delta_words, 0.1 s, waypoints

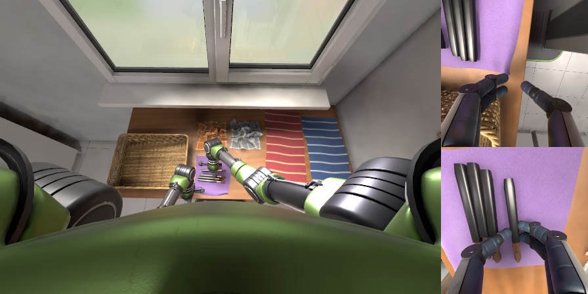R -37 1007 237, 0 100 0, 0 0 100, 9, tips 0 -13 145, 12 14 147, -12 14 147. L -165 970 93, -1 100 0, -4 0 -100, 20, tips 0 19 146, 12 -18 147, -12 -18 146. Base. Head 0 69. Camera 1027, 0 93 36, 100 0 0

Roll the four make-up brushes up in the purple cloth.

R right 1 up 12 close 9t500509496i500492497m500492497 L close 1t500501500i500500500m500499500 B500500500 E497499
